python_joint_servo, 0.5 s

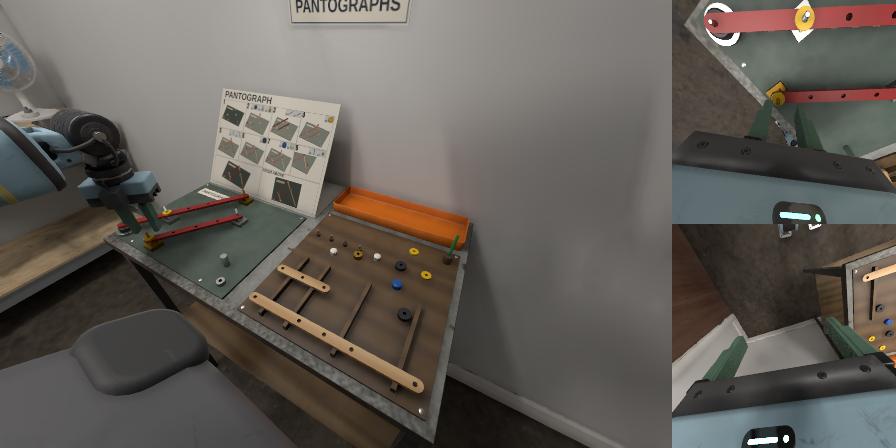R joints 154 48 -88 120 -59 101 -104, 384 -198 228, 0 0 -100, 0 100 0, 110. L joints 115 105 -79 99 -87 94 39, 320 642 63, 0 0 -100, 71 -70 0, 31. Torso joints 330. Base. Head 34 39. Camera 209 48 416, 64 44 -63, 56 -83 0
right.servo_j([2.680, 0.844, -1.534, 2.103, -1.025, 1.758, -1.823])
right.gripper.move(0.110)
left.servo_j([2.008, 1.837, -1.376, 1.728, -1.524, 1.639, 0.687])
left.gripper.move(0.031)
torso.move(0.330)
base.move(0.000, 0.000, 0.000)
head.move(0.600, 0.681)

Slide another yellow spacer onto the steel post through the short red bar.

left.servo_j([1.974, 1.671, -1.297, 1.874, -1.513, 1.682, 0.976])
